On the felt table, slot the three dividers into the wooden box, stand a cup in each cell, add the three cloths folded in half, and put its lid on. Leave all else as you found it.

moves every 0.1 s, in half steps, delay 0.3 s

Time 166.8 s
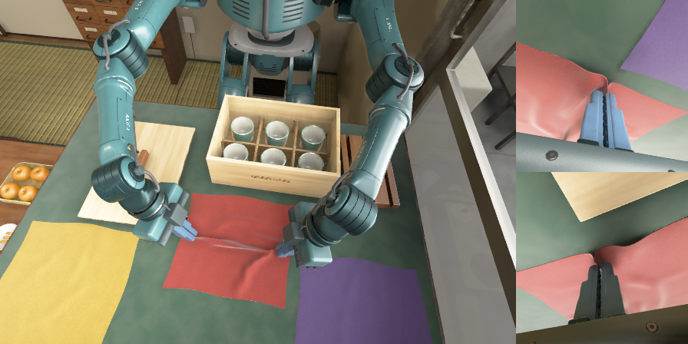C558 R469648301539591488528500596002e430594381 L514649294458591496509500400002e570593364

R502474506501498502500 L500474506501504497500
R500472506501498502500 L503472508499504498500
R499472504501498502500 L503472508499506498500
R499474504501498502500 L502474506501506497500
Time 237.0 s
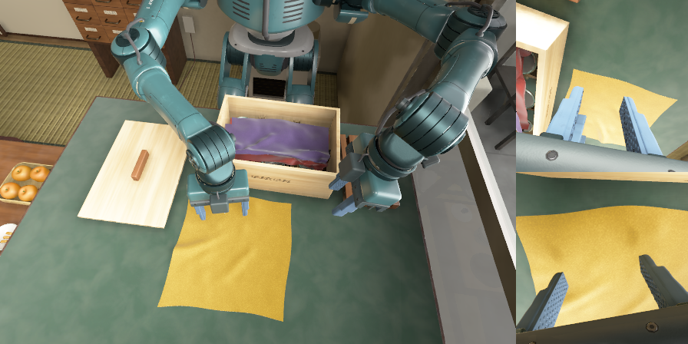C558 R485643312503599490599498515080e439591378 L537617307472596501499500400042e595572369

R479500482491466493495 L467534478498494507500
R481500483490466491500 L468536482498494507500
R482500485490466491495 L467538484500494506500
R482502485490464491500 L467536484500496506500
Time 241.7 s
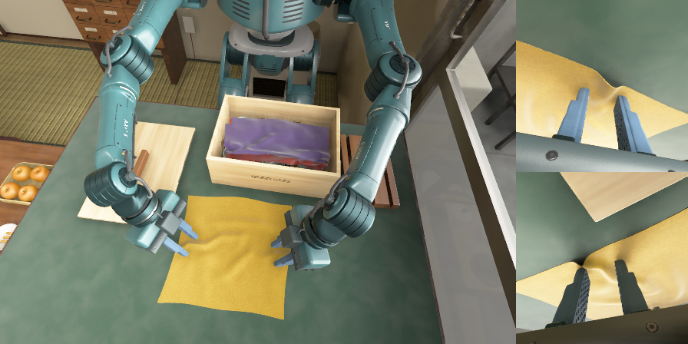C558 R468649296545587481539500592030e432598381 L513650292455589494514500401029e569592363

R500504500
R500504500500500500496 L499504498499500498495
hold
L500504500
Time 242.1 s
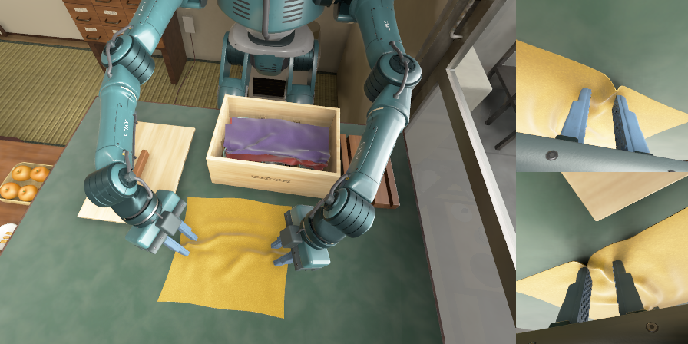C558 R469649296545587481539500592025e432598381 L512650292455589494514501401025e569592363

R502504499
R502504499501500502496 L500504500500500500497
hold
L499504498
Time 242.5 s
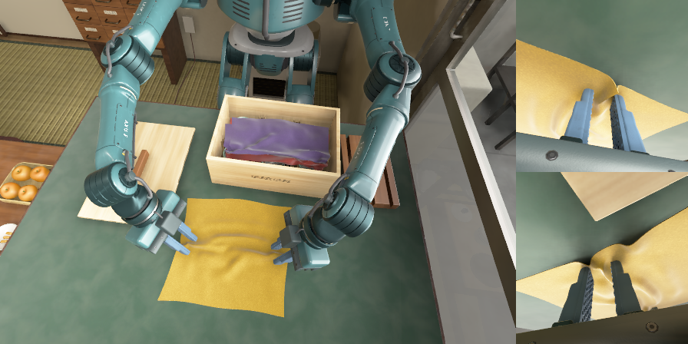C558 R469649296545587481539500592021e432598381 L512650292455589494514500401021e568592363

hold
R500504500500500500495 L498504501500500500495
R502504499 L498504501
R502504499502500499494 L497504499500500500493
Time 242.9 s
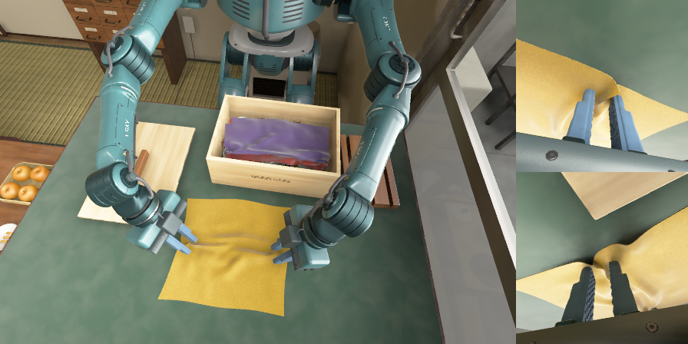C558 R469649296544588481539500592018e432598381 L512650292455589494514500401018e568592363

R504504499502500499494 L497504499500500500494
L498504501500500500495
R502504499500500500495
hold
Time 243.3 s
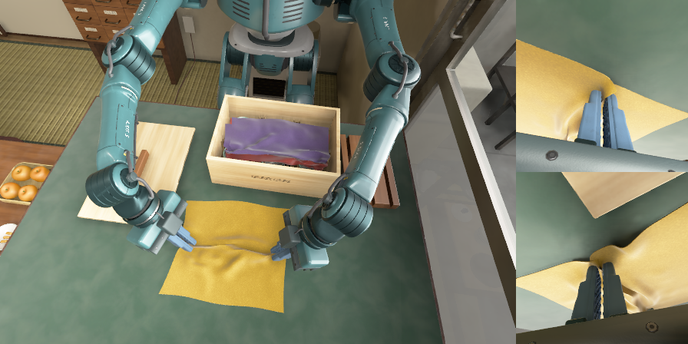C558 R469649296545587481539500592005e433597381 L512650292455589494515500401004e568592363

hold
hold
hold
hold
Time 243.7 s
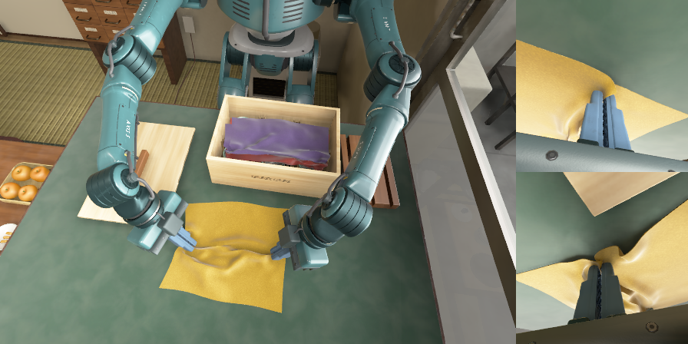C558 R469649296545587481539500592002e433597381 L512650292455589493514500401002e568592363

hold
R499500503 L500500500
R499496503 L500496500
R500492500 L500492500
R500488500 L500488500
R500486500 L500486500
R500484500 L500484500
R500480500 L500480500
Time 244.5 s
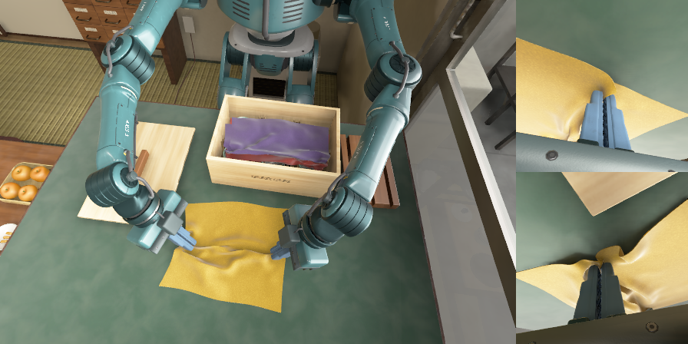C558 R469648296545587481539500592002e432597381 L512649292455589494514500401002e569592363

R500474500 L500476500
R500472500 L500472500
R500472500 L500472500
R500472500 L500472500
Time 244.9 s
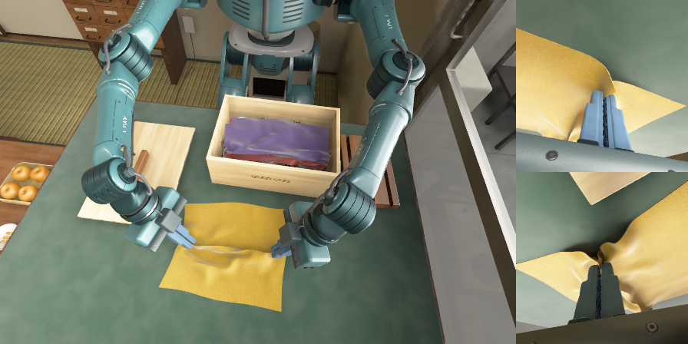C558 R469645296545587481539500592002e432596381 L512646292455589494515500401002e569590363

R500472500 L499472503
R501470502 L501470504499502498500
R502470506501498502500 L503472503499504498500
R505468509501496504500 L504470505501506496500
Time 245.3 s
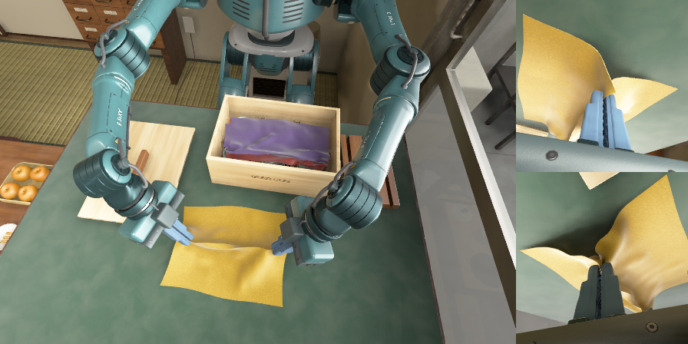C558 R469639296545587481539500592002e431593381 L512640292455589494514500401002e570587363

R506468511502494506500 L505466509501506496500
R507466513502492506500 L505466509500508494500
R507466513502492506500 L507466508502508493500
R508466512502494506500 L506466511502508493500
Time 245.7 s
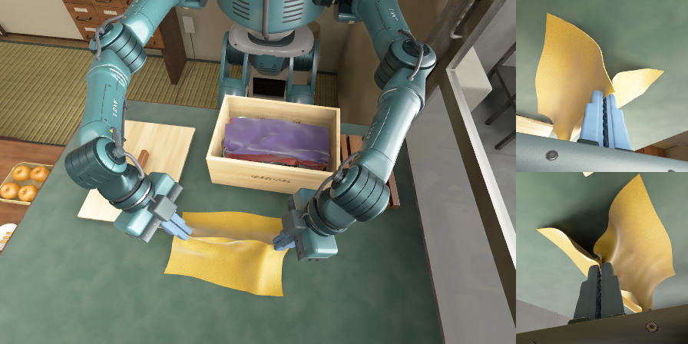C558 R470633297544588482538500593002e430590380 L512633293456590495512500401002e571584363

R507468513503494508500 L508466510500508494500
R507466513502492506500 L508466510500510494500
R507466513502492506500 L506466511502510493500
R507466514504494505500 L506466511502508493500
